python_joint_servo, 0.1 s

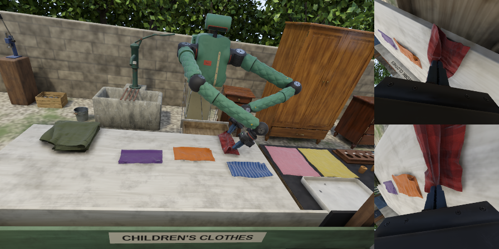R joints 79 -2 -107 58 78 -104 -118, 843 93 855, -10 -58 -81, -3 81 -58, 3. L joints 68 55 -101 122 34 -34 -89, 658 108 862, 44 -55 -71, 14 82 -55, 2. Torso joints 763. Base. Camera 1838 -406 1565, -86 14 -48, 9 99 12
right.servo_j([1.384, -0.040, -1.870, 1.004, 1.368, -1.819, -2.053])
right.gripper.move(0.003)
left.servo_j([1.185, 0.952, -1.764, 2.130, 0.594, -0.588, -1.551])
left.gripper.move(0.002)
torso.move(0.763)
base.move(0.000, 0.000, 0.000)

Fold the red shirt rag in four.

right.servo_j([1.363, -0.093, -1.896, 0.932, 1.347, -1.838, -2.068])
right.gripper.move(0.006)
left.servo_j([1.148, 0.974, -1.764, 2.096, 0.581, -0.484, -1.568])
left.gripper.move(0.000)
